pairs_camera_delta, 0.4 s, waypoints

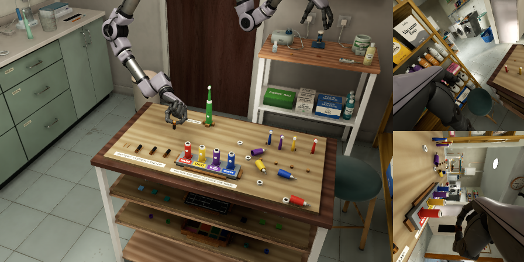R -92 -27 1392, -19 92 -34, 90 2 -44, 1, tips 14 34 108, 22 55 109, 5 45 63, -12 42 56, -28 40 51. L 534 -485 1534, 0 82 58, -75 -38 54, 96, tips 15 12 123, 26 -105 124, 5 -106 125, -16 -106 122, -40 -102 103. Base. Camera 953, 0 -82 -58

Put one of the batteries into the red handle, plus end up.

R: position x=+45 y=+30 z=-36 rotation rx=-15.6 ry=-3.7 rz=-3.0 grip=-1 thumb thumb_x=+5 thumb_y=+16 thumb_z=-8 index index_x=-1 index_y=-14 index_z=-9 middle middle_x=+0 middle_y=-1 middle_z=+1 ring ring_x=+0 ring_y=+1 ring_z=-1 little little_x=+0 little_y=+0 little_z=+0 | L: position x=+0 y=+0 z=+0 rotation rx=+0.0 ry=+0.0 rz=+0.1 | base forward=+0 left=+0 turn_left=+0.0
